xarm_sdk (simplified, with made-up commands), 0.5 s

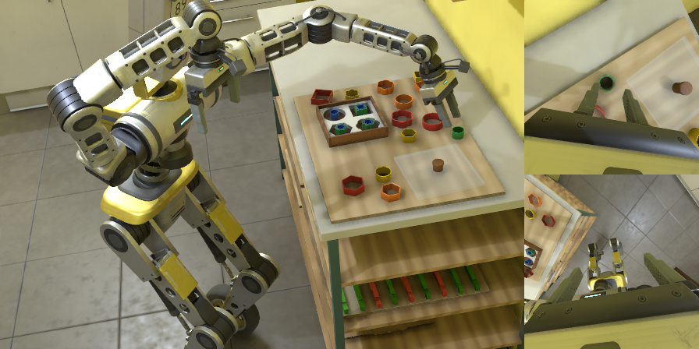R 315 -132 417, 0 0 -100, 0 -100 0, 110. L 592 492 73, 42 -4 -91, -9 -100 0, 42. Base. Camera 1130 -1105 1247, -47 63 -62, 85 52 -11
right.set_servo_cartesian([315.1, -131.5, 417.0, -179.9, 0.0, -0.1])
right.set_gripper_position(850)
left.set_servo_cartesian([592.3, 492.2, 72.9, 179.9, -24.9, -5.3])
left.set_gripper_position(328)
base.move(0.0, 0.0, 0.0)

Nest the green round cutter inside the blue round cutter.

right.set_servo_cartesian([315.1, -131.5, 416.8, -179.9, 0.0, -0.1])
left.set_servo_cartesian([610.3, 500.4, 57.9, 180.2, -26.1, -4.3])
